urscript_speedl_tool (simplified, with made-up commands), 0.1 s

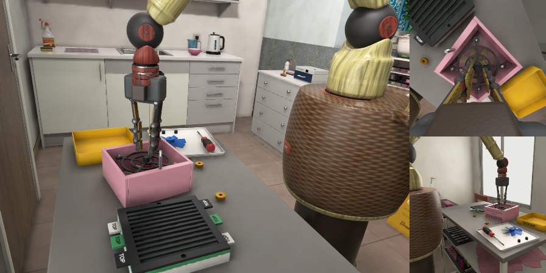R -133 313 699, 0 100 0, -98 0 20, 27. Camera 434, 3 37 93, 100 -7 0

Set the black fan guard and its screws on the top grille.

speedl(in_tool([-0.001, -0.004, 0.033, 0.03, 0.03, -0.04]), a=5)
rq_move(203)
